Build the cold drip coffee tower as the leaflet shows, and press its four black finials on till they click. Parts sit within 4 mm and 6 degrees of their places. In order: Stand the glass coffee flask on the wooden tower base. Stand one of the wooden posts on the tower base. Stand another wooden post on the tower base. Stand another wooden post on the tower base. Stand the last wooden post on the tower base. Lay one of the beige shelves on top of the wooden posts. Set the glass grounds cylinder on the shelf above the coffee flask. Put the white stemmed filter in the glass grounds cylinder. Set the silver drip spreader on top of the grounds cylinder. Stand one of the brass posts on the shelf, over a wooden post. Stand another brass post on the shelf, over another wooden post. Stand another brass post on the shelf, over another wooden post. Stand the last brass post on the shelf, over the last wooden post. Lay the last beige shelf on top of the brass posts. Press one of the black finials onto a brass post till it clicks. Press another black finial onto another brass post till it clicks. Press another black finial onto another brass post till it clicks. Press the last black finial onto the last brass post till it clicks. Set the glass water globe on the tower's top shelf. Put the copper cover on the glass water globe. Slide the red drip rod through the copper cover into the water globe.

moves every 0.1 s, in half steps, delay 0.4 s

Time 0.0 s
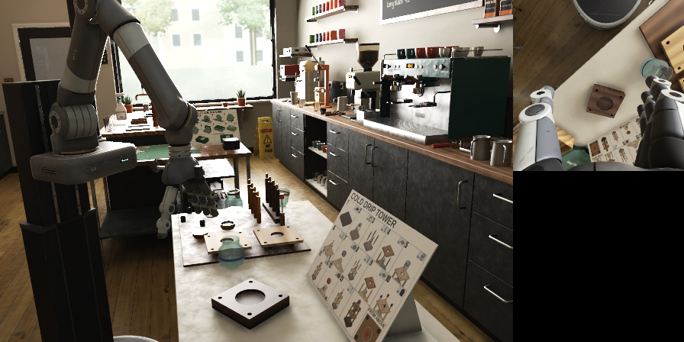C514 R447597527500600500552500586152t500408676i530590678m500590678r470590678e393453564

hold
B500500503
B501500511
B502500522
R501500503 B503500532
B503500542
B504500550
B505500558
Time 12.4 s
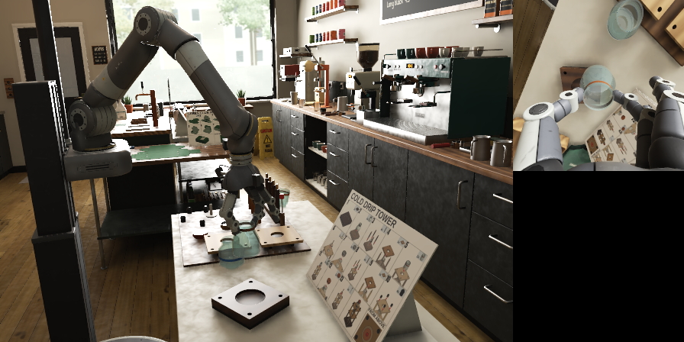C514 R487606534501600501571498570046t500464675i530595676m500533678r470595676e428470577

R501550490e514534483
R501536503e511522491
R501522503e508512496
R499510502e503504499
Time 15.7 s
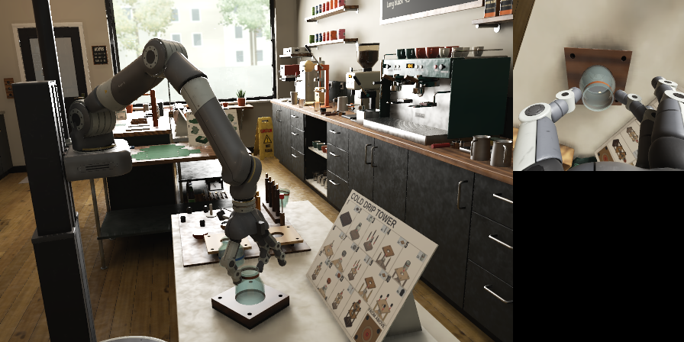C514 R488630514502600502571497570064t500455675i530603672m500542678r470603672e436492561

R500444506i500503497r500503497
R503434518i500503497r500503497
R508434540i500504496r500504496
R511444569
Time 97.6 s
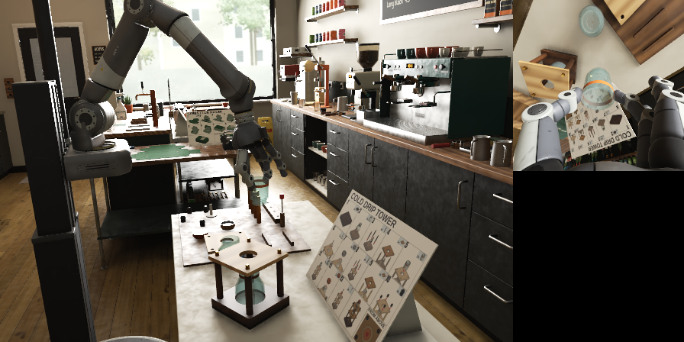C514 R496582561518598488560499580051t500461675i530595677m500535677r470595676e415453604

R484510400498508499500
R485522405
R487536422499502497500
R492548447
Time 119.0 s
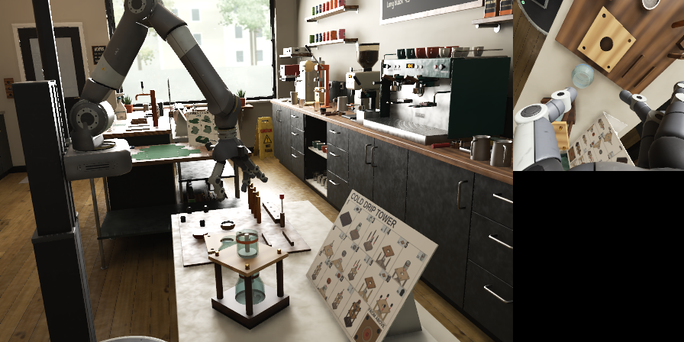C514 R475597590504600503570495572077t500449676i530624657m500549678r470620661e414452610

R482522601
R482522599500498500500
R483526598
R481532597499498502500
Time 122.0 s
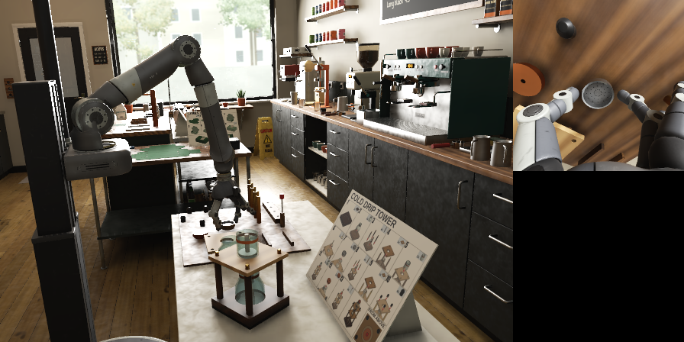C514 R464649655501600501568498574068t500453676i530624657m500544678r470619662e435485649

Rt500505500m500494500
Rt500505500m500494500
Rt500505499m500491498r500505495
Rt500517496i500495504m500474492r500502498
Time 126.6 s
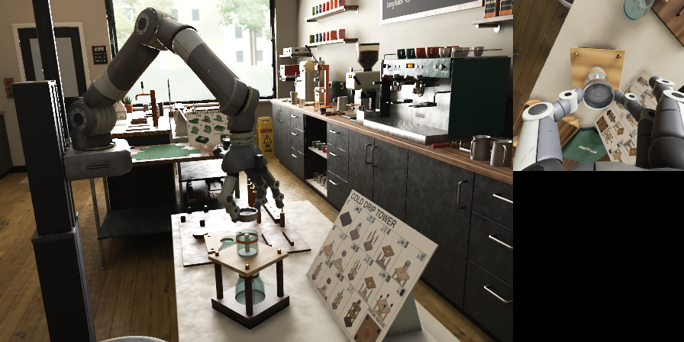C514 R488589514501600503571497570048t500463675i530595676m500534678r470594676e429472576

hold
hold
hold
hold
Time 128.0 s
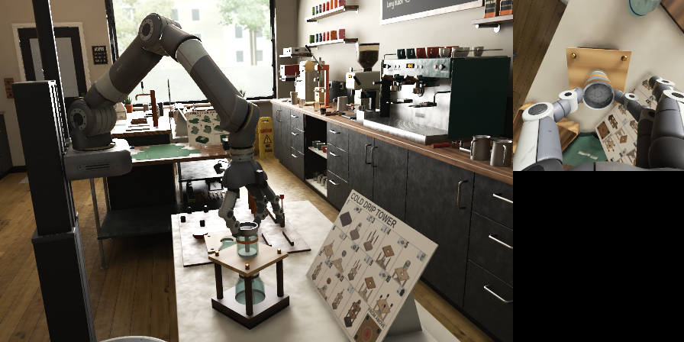C514 R488598514501600502571498570048t500463675i530595676m500534678r470594676e431475574

hold
hold
Rt500516496m500475492
R498504499t500499500m500499500
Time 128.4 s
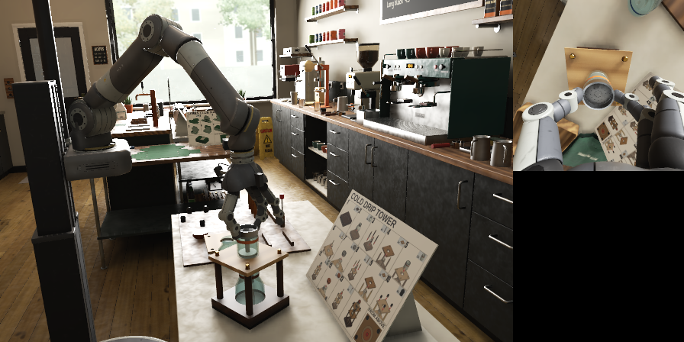C514 R488599514501600502571498570048t500463675i530595676m500534678r470594676e432476574

Rt500498500m500501500
Rt500497500m500502500
Rt500497500m500503500
Rt500492500i500508496m500508500r500509496
R500500500t500487500i500519490m500513500r500519490
Rt500491500i500520488m500509500r500517490
Ri500515490r500516489
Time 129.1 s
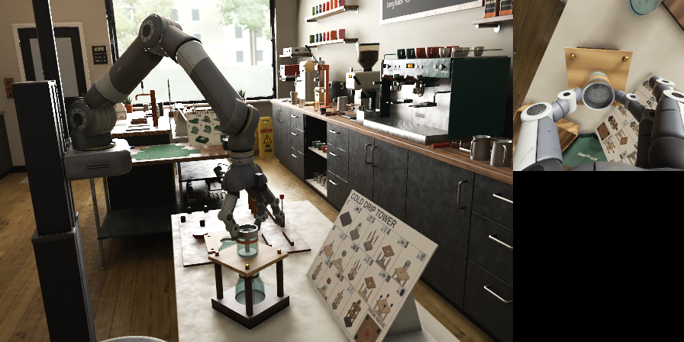C514 R488600514502600502571498570054t500460675i530595676m500537678r470594676e432476574

R500492500r500512491
R500470500t500500501i500506495r500510492e496488513
R501448504i500505496
R501438517i500505496r500504497
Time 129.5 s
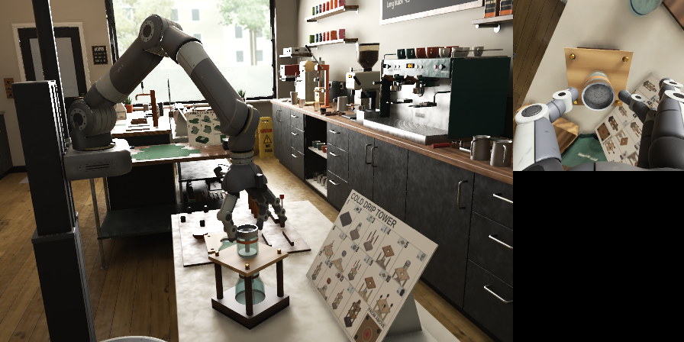C514 R488600514501600502571498570075t500450675i530613667m500548678r470610668e432476574

R500442534i500505496
R502456564i500505495
R504472592t500506500i500504496m500494500
R504490604t500512500m500488500
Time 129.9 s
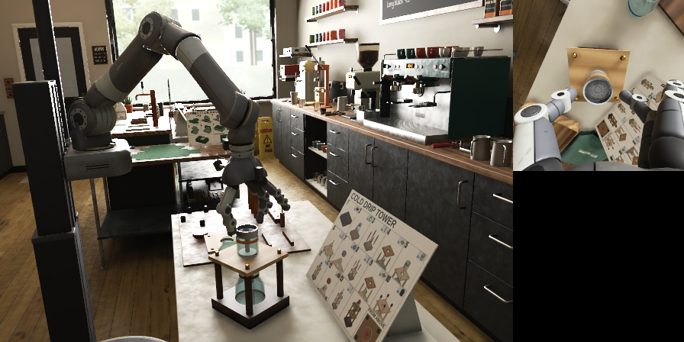C514 R488594514502600501571498570076t500449676i530617664m500548678r470622658e431473576

R503500606t500512500m500488500
R503508606t500512500m500488500
R503510606t500502499m500497499
R505512609502500501500t500511497i500502498m500484496r500496504
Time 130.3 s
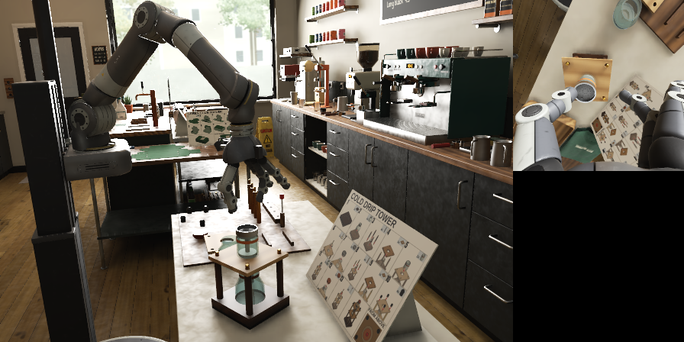C514 R489584528502600501571498570074t500450676i530620661m500547678r470625657e426464585

R505510607t500506500i500504496m500495500r500499500e490488551
R503512606t500510498i500503497m500487497r500498502e492490552
R503512606t500499501i500505496m500503502r500501499e489490547
R503510606501500498500t500499501r500502498e490492543
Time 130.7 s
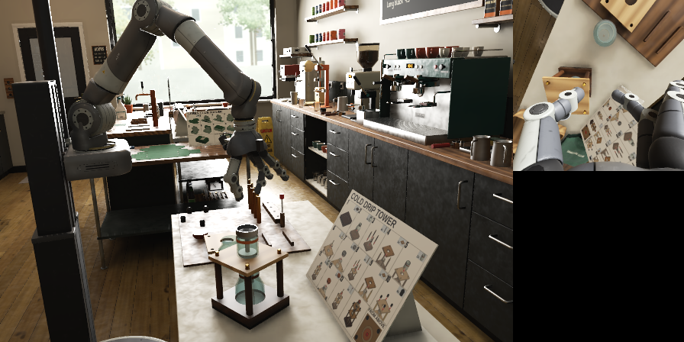C514 R490585551502600501571498570048t500463676i530620661m500534678r470625657e422459597

R503510606r500501499e490494543
R503510606i500504496r500504496e493498542
R505512607502500501500e495502542
R503512606i500503497r500504497e497504543
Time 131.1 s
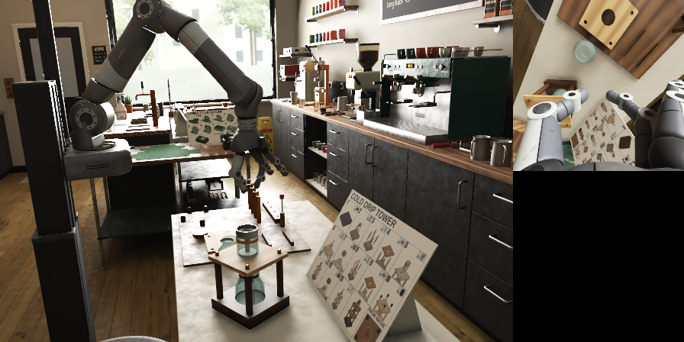C514 R491588575502600502571498570030t500470675i530619662m500524676r470624658e421457608

R503510606i500504496e497504543
R503510606r500502498e496506545
R503512606i500503497
R503512606
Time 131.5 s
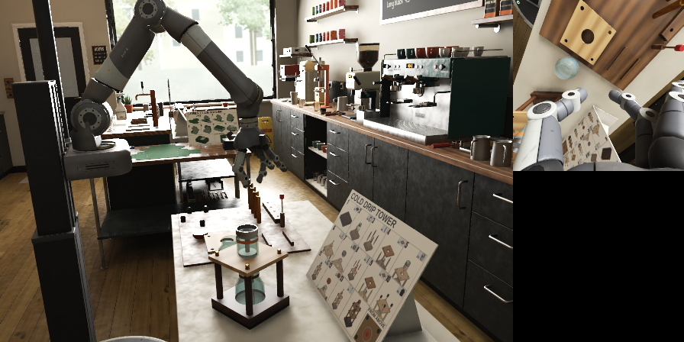C514 R492590599502600502571497570038t500468676i530622660m500529678r470622659e419456618

R505512607503500499500
R505512607i500503497
R502516604
R503522602
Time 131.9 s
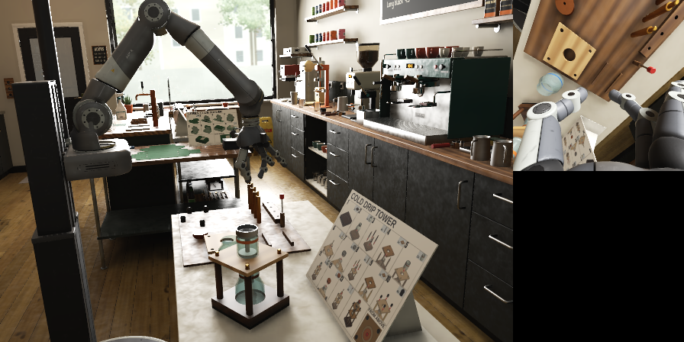C514 R493593623502600502571497570038t500468676i530621660m500529678r470625656e418458628

R503534595i500503497
R503546581
R502554559i500503497e516538541
R501554530i500503497
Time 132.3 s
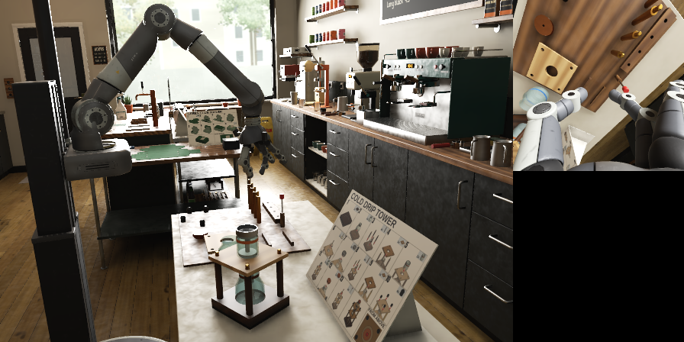C514 R495596646502600503572496570038t500468676i530620661m500529678r470625656e419461638

R501546509i500503497
R503532499i500503497
R501520498
Ri500505496
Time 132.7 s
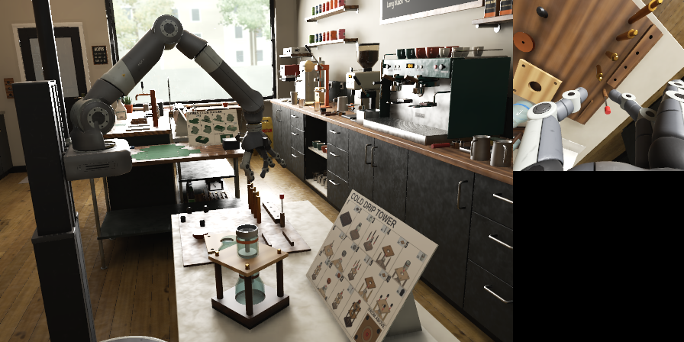C514 R495605664502600502572497570038t500468676i530618663m500529678r470625656e422470649

R498502499i500506495
hold
Ri500505496
Ri500505496
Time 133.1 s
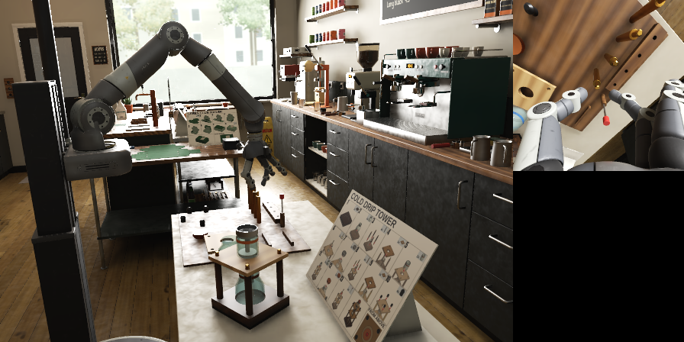C514 R496613665503600503572496570038t500468676i530615665m500529678r470625656e425474650

Ri500505496
Ri500503497
hold
R500508500
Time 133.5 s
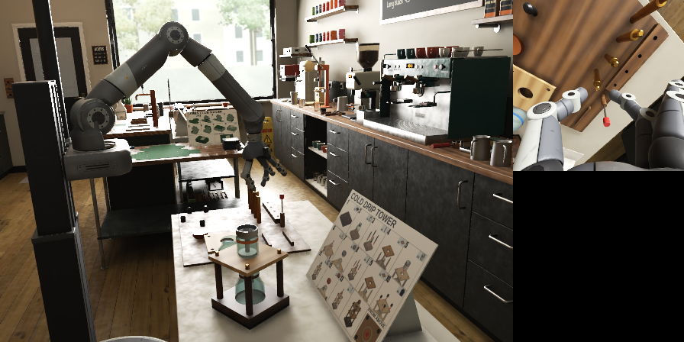C514 R496613665503600503571496570038t500468676i530619662m500529678r470625656e425474650

R500528500
R500548500
R500552500
R500548500t500505500m500495500
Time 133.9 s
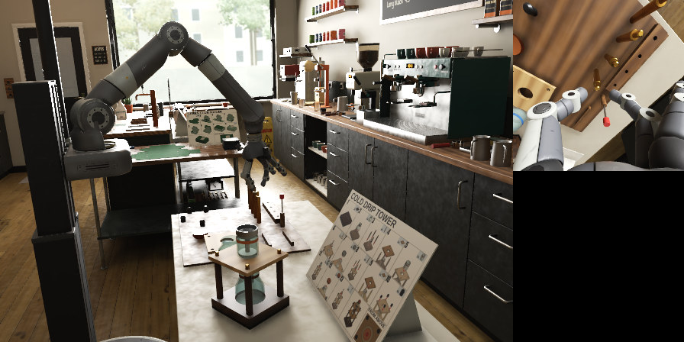C514 R496613665503600503571496570038t500468676i530623658m500529678r470625656e426474650

R500534500
R500520500t500505500m500495500
R500508500t500505500m500495500
Rt500505500m500495500
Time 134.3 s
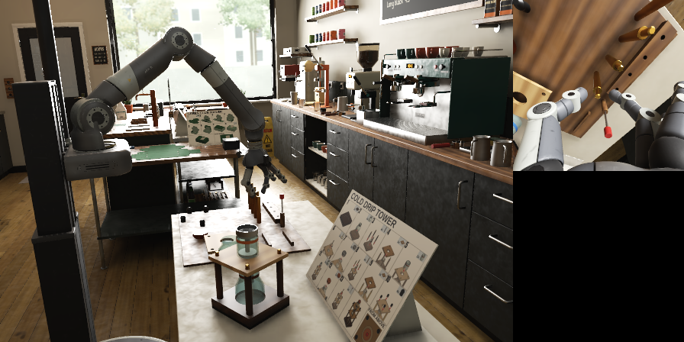C514 R496622666502600503571496570038t500468676i530624657m500529678r470625656e429479651

Rt500505500m500495500
Rt500505500m500495500
Rt500505500m500495500
R500500500t500505500m500495500
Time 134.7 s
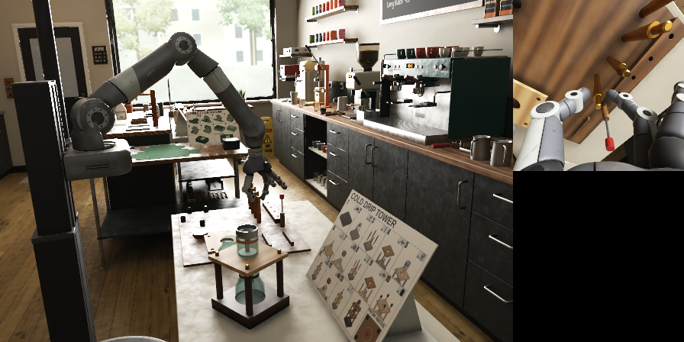C514 R496628666503600503571496570027t500474676i530624657m500523678r470625656e432482652

Rt500502499m500497499r500499501
Rt500513495i500496504m500480491r500495504
Rt500523489i500493506m500464480r500493506
Rt500528485i500493506m500458474r500493506
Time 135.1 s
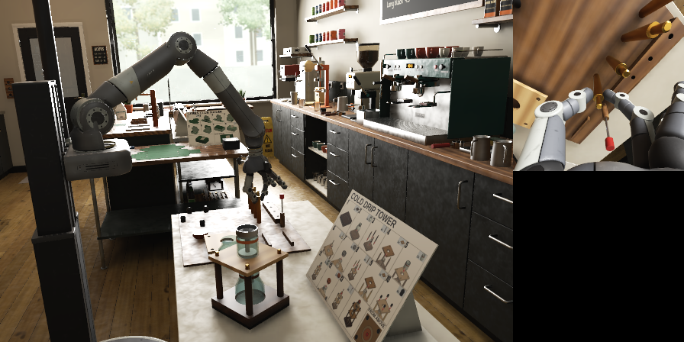C514 R496627666503600503571496570015t500479676i530624657m500518679r470625656e432482652

Ri500492506r500492506
Rt500528486i500492506m500458475r500492506
R500494500i500492506r500492506
R500482500i500492505r500492505
R499466496i500492505r500492505
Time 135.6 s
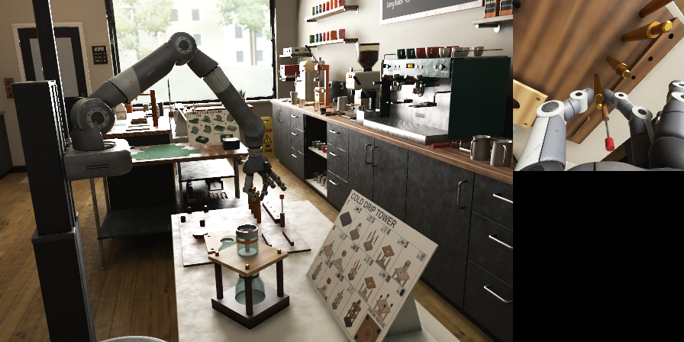C514 R496628666503600503571496570011t500482675i530619662m500516677r470619662e432482652

R499444483r500492504
R498430466i500494503r500492504
R498428442
R498434422i500496502r500493503e476450458
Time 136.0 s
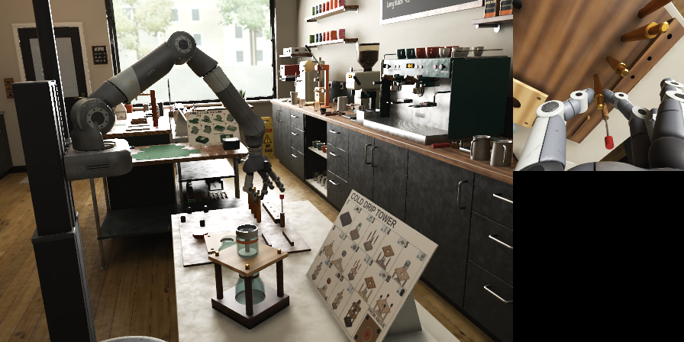C514 R496626666503600503571496570011t500482675i530609669m500516677r470609669e431481652

R497444411i500495502
R497452406
R499456401
R497458400i500498501
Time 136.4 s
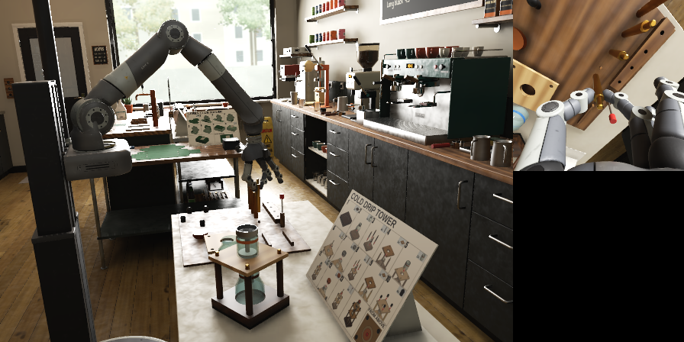C514 R495612658503600503571495570011t500482675i530601674m500516677r470600674e426471646

R496458402
R496458402
R499460401
R499462401
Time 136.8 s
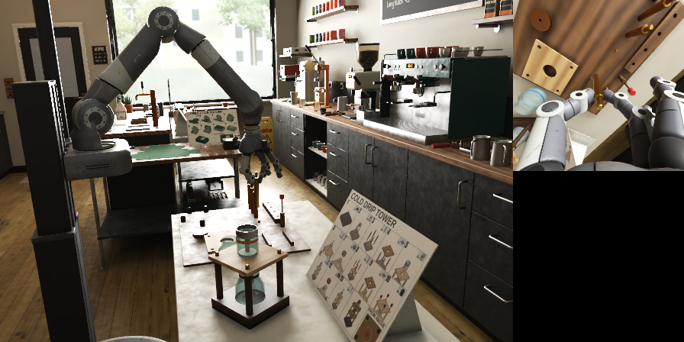C514 R495601638503600503571495570011t500482675i530596676m500516677r470595676e422462634

R497462400
R497462400e490488467
R497464400
R499466401
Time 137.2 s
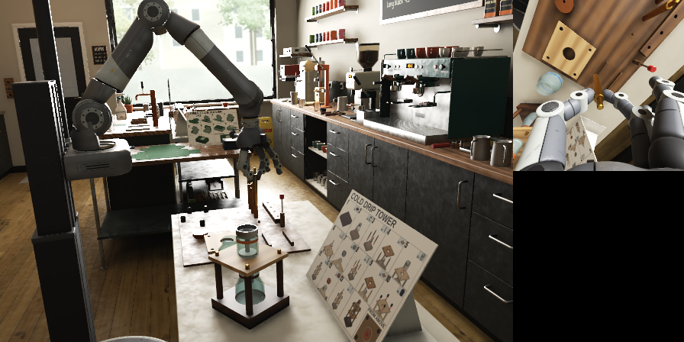C514 R493591616503600503571495570011t500482675i530595676m500516677r470595676e418456623

R497468398
R497470398
R497470398
R498470396
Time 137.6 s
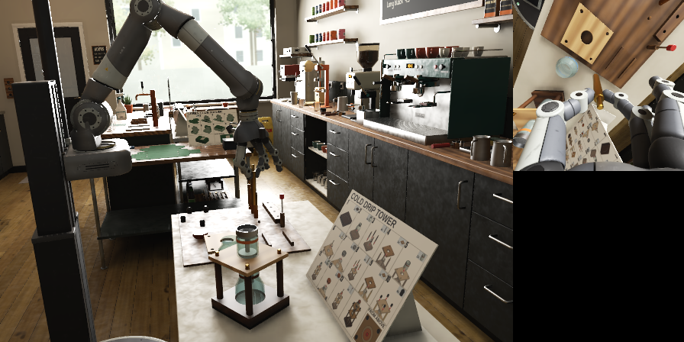C514 R492583593503600503571495570011t500482675i530595676m500516677r470595676e416453614

R496472396
R496474396
R498476396
R498478396
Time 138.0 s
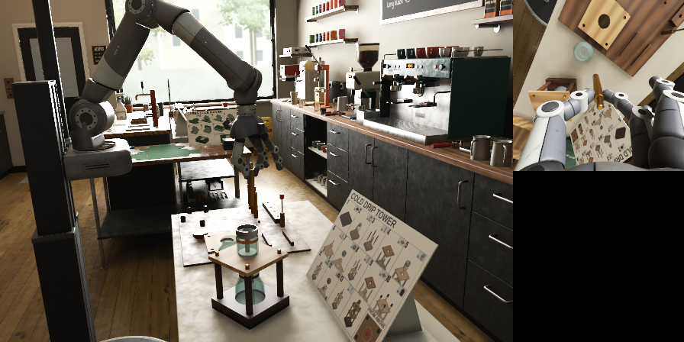C514 R492576571503600503571496570011t500482675i530595676m500516677r470595676e415453605

R496480396
R496478396e517524459
R496478396
R497482398
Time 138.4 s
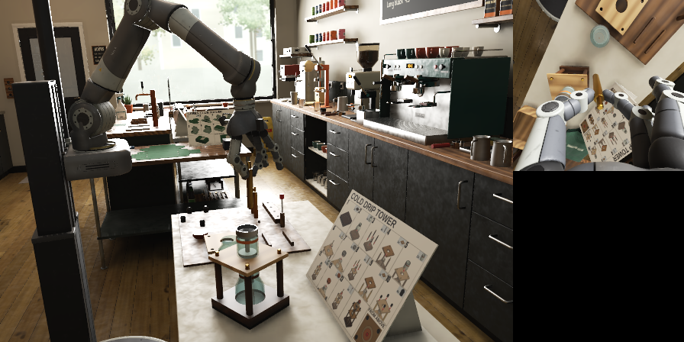C514 R491570547503600503571496570011t500482675i530595676m500516677r470595676e417455596

R496488396
R496500396
R497520405
R499540420498500499500
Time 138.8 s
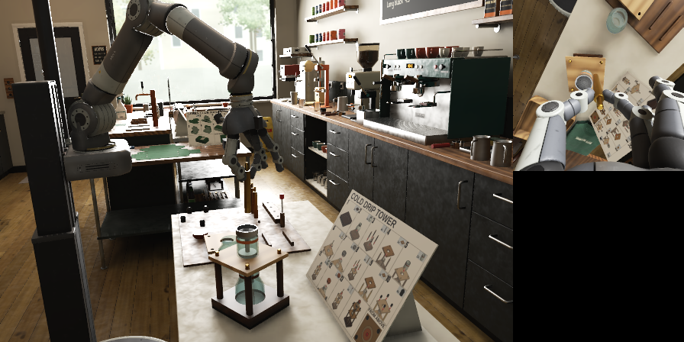C514 R489566524503600504571496570011t500482675i530595676m500516677r470595676e421461585

R499558445
R499566470
R499560489
R500548500
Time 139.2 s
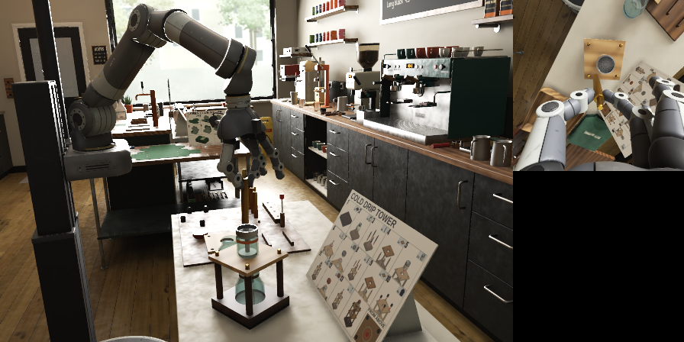C514 R488566501502600504571496570011t500482675i530595676m500516677r470595676e425470571

R501534503
R499520502
R500508500
hold
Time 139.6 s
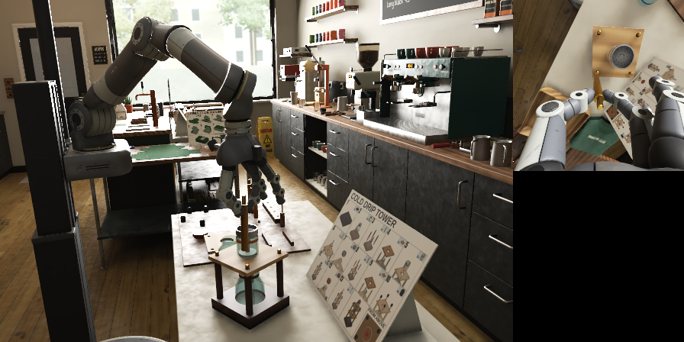C514 R488579493502600503571496570011t500482675i530595676m500516677r470595676e429479564

hold
R499498502
hold
hold
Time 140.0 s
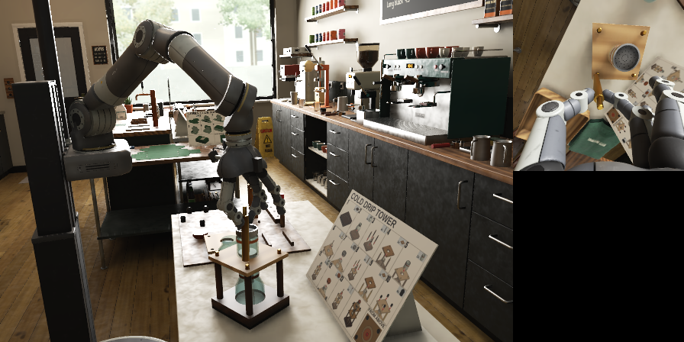C514 R488585493502600503571496570011t500482675i530595676m500516677r470595676e430480564

hold
R500502500
R500506500503500499500
R499508502503500497500
R497510501t500527487m500457474
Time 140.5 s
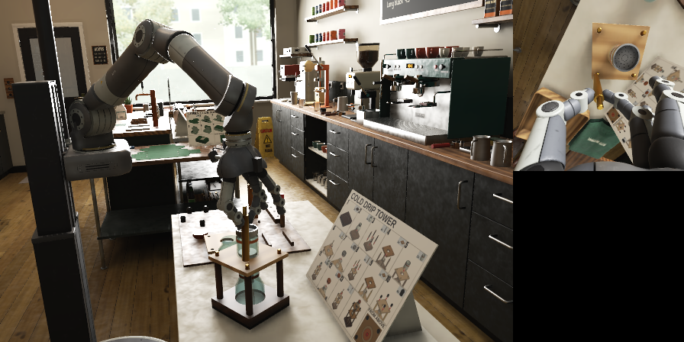C514 R488585493503600503571496570011t500482675i530595676m500516677r470595676e429480564

R497508501501500498500
R499508502503500497500
R500508500
R500510500
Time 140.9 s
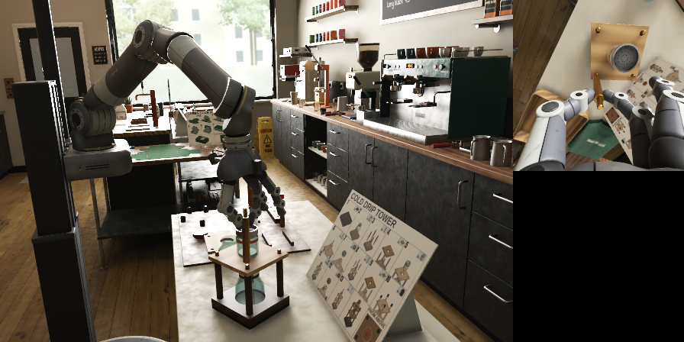C514 R488586493504600504571494570011t500482675i530595676m500516677r470595676e429480563

R499510502
R499508502
R500508500
R500508500
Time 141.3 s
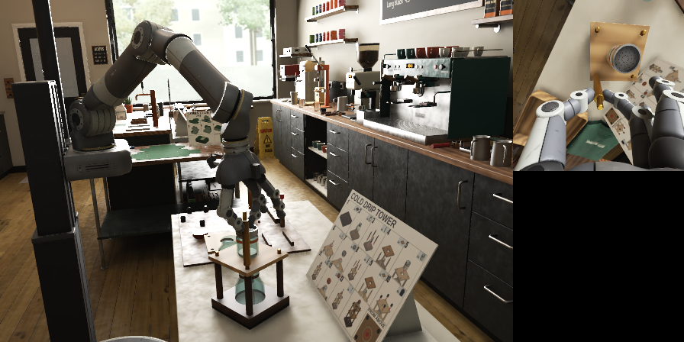C514 R488588493505600506571492570011t500482675i530595676m500516677r470595676e429481562

R500508500
R500508500
R498506499
hold
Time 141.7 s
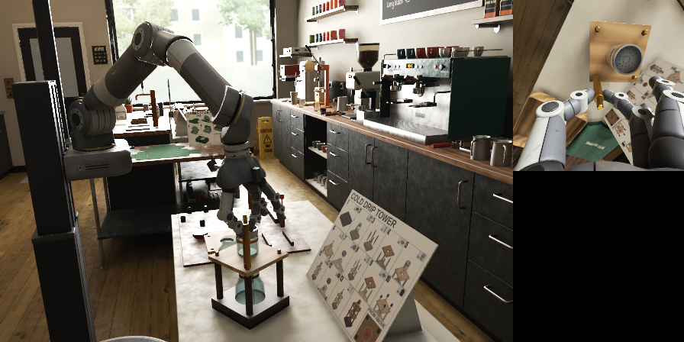C514 R488591493505600506571492570011t500482675i530595676m500516677r470595676e429482561

hold
Rt500524488m500461477
Rt500511496m500481492
Rt500499500m500500501
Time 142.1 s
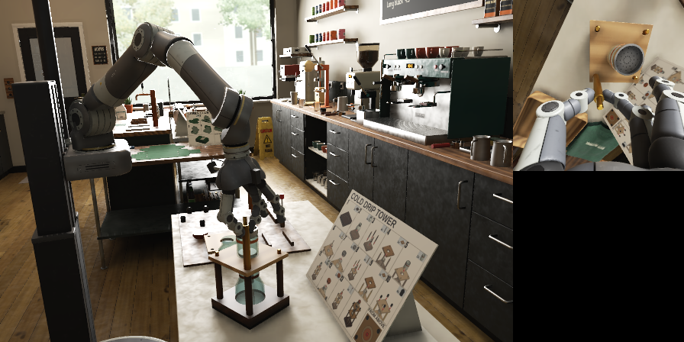C514 R488591493506600505571492570011t500482675i530595676m500516677r470595676e429482561

Rt500498500m500501500
Rt500497500m500502500
Rt500496500m500503499
Rt500490500i500511494m500510499r500511494
R499498502i500517491m500510500r500520489
Rt500493501i500517490r500520488
R500494500i500516489m500503501r500514491
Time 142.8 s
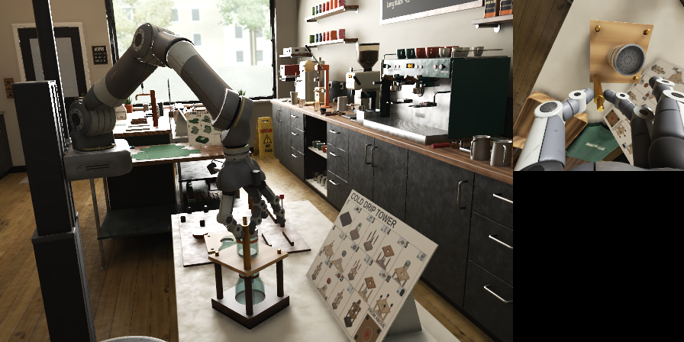C514 R488592493505600506571492570016t500479675i530595676m500519678r470595676e429482561

R500474500i500513490r500511492e501492509
R501452503i500510492r500508494
R501438515r500505496
R499436529t500499500
